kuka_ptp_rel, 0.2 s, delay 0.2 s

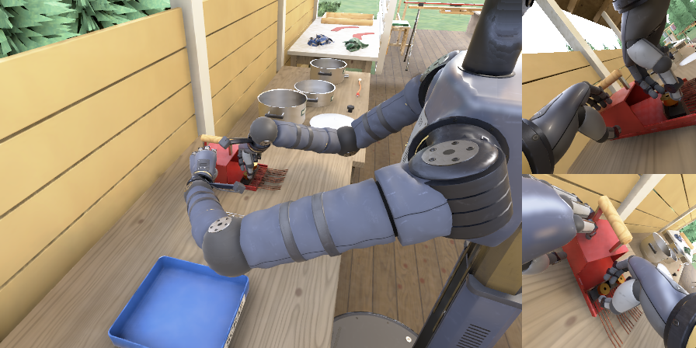R joints 40 13 -49 97 -2 -114 83, 554 -119 49, 2 -2 -100, 70 -72 3, 33, tips 15 23 124, 24 71 125, 7 71 125, -10 41 66, -22 39 60. L joints 64 21 -91 64 21 19 46, 650 -67 67, 35 -63 -69, -32 61 -72, 48, tips 15 -15 124, 21 -78 125, 3 -78 125, -12 -79 122, -28 -81 109. Torso joints 736. Base. Camera 157 630 628, 35 -74 -57, -91 -42 0

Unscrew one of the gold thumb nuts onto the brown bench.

R: PTP_REL {A1 -0.48, A2 0.49, A3 -0.14, A4 0.14, A5 0.17, A6 1.27, A7 -0.49}
R: GRIP(24.6)
R: SET_thumb({thumb_x 0.1, thumb_y 2.1, thumb_z 0.0})
R: SET_index({index_x 0.0, index_y -2.0, index_z 0.0})
R: SET_middle({middle_x 0.0, middle_y -2.0, middle_z 0.0})
L: GRIP(33.5)
